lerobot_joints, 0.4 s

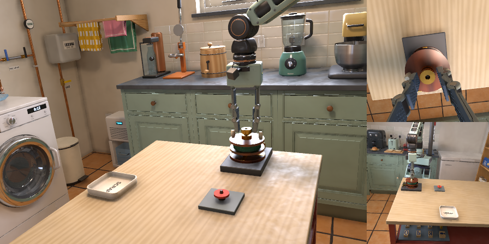R joints -22 37 -15 85 11 59 73, 577 117 123, 1 1 -100, 93 37 1, 39. Torso joints 327. Base. Camera 119 920 431, 63 -72 -30, -77 -63 -9
{"j1.pos": -22.2, "j2.pos": 36.6, "j3.pos": -15.2, "j4.pos": 85.1, "j5.pos": 11.1, "j6.pos": 59.1, "j7.pos": 72.5, "grip.pos": 28, "t1.pos": 326.8, "forward.pos": 0.0, "left.pos": 0.0, "turn_left.pos": 0.0}

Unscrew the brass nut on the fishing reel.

{"j1.pos": -29.8, "j2.pos": 38.2, "j3.pos": -26.7, "j4.pos": 85.4, "j5.pos": 19.0, "j6.pos": 60.3, "j7.pos": 118.2, "grip.pos": 28, "t1.pos": 326.8, "forward.pos": 0.0, "left.pos": -0.2, "turn_left.pos": 0.0}
